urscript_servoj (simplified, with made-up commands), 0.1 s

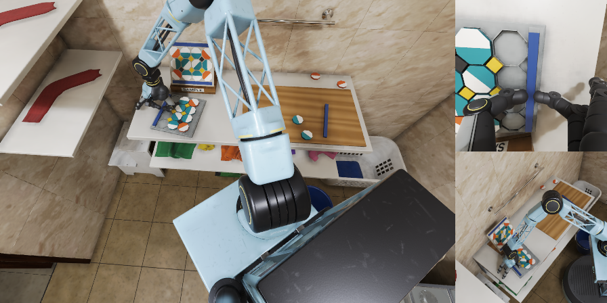R joints 19 54 32 98 -40 37 -8, 765 61 23, 5 4 -100, 73 68 7, 8, tips 0 -18 159, 30 113 166, 0 14 161, -30 113 166. Torso joints 540. Camera -5 168 853, 40 -26 -88, -55 -84 0
servoj([0.3289, 0.9357, 0.5617, 1.7114, -0.7048, 0.6429, -0.1456])
rq_move(241)
set_thumb([0.000, -0.018, 0.159])
set_index([0.030, 0.113, 0.166])
set_middle([0.000, 0.014, 0.161])
set_ring([-0.030, 0.113, 0.166])
set_torso([0.540])

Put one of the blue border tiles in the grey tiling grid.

servoj([0.3299, 0.9328, 0.5633, 1.7119, -0.7032, 0.6450, -0.1467])
rq_move(238)
set_middle([0.000, 0.015, 0.161])
set_ring([-0.030, 0.112, 0.167])
